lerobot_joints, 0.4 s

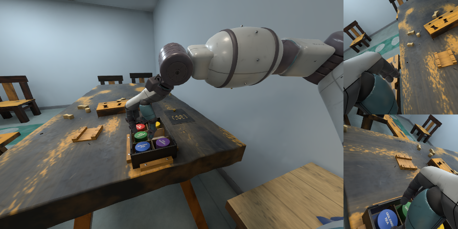R joints -6 119 59 131 93 -57 42, 592 -161 1101, -1 1 -100, 88 47 0, 32, tips 22 22 153, 21 95 154, 9 54 89. L joints 150 58 -74 111 87 -99 53, 649 251 1286, 0 0 -100, -100 0 0, 119, tips 21 14 152, 30 -130 154, 6 -130 154. Torso joints 340. Base. Head -34 24. Camera 239 -51 1324, 76 -51 -41, -56 -83 0
{"right_j1.pos": -6.3, "right_j2.pos": 119.3, "right_j3.pos": 58.9, "right_j4.pos": 130.6, "right_j5.pos": 93.3, "right_j6.pos": -56.8, "right_j7.pos": 42.3, "right_grip.pos": 27, "right_thumb_x.pos": 21.7, "right_thumb_y.pos": 21.5, "right_thumb_z.pos": 153.0, "right_index_x.pos": 21.4, "right_index_y.pos": 94.6, "right_index_z.pos": 154.3, "right_middle_x.pos": 8.8, "right_middle_y.pos": 53.7, "right_middle_z.pos": 88.6, "left_j1.pos": 150.0, "left_j2.pos": 57.7, "left_j3.pos": -74.1, "left_j4.pos": 111.4, "left_j5.pos": 87.5, "left_j6.pos": -98.6, "left_j7.pos": 52.7, "left_grip.pos": 100, "left_thumb_x.pos": 21.5, "left_thumb_y.pos": 13.6, "left_thumb_z.pos": 151.9, "left_index_x.pos": 29.9, "left_index_y.pos": -129.6, "left_index_z.pos": 153.6, "left_middle_x.pos": 5.8, "left_middle_y.pos": -130.2, "left_middle_z.pos": 154.5, "t1.pos": 339.8, "forward.pos": 0.0, "left.pos": 0.0, "turn_left.pos": 0.0, "pan.pos": -34.0, "tilt.pos": 23.9}

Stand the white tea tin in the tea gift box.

{"right_j1.pos": -6.6, "right_j2.pos": 119.3, "right_j3.pos": 60.4, "right_j4.pos": 130.0, "right_j5.pos": 94.4, "right_j6.pos": -58.0, "right_j7.pos": 41.8, "right_grip.pos": 28, "right_thumb_x.pos": 22.0, "right_thumb_y.pos": 21.2, "right_thumb_z.pos": 153.0, "right_index_x.pos": 21.2, "right_index_y.pos": 94.7, "right_index_z.pos": 154.1, "right_middle_x.pos": 8.8, "right_middle_y.pos": 54.7, "right_middle_z.pos": 92.6, "left_j1.pos": 150.0, "left_j2.pos": 57.8, "left_j3.pos": -74.1, "left_j4.pos": 111.4, "left_j5.pos": 87.5, "left_j6.pos": -98.7, "left_j7.pos": 52.7, "left_grip.pos": 100, "left_thumb_x.pos": 21.5, "left_thumb_y.pos": 13.6, "left_thumb_z.pos": 151.9, "left_index_x.pos": 29.9, "left_index_y.pos": -129.6, "left_index_z.pos": 153.6, "left_middle_x.pos": 5.8, "left_middle_y.pos": -130.2, "left_middle_z.pos": 154.5, "t1.pos": 339.5, "forward.pos": 0.1, "left.pos": 0.0, "turn_left.pos": 0.0, "pan.pos": -34.0, "tilt.pos": 23.9}
